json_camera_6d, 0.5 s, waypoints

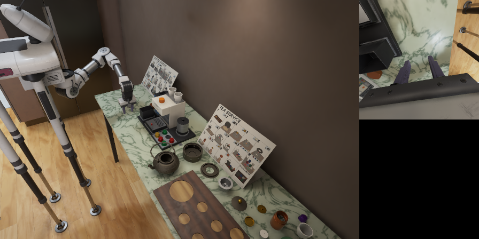R -366 -61 1437, -14 66 74, -84 31 -44, 46. Base. Camera 964, 4 -78 -62
{"arm": {"position": [-0.366, -0.061, 1.437], "rotation": [0.521, 0.683, -0.513, -0.842, 0.309, -0.443], "gripper": 0.046}, "base": [0.000, 0.000, 0.000]}

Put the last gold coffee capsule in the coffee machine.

{"arm": {"position": [-0.432, -0.177, 1.576], "rotation": [0.535, 0.564, -0.629, -0.843, 0.305, -0.443], "gripper": 0.046}, "base": [0.000, 0.000, 0.000]}
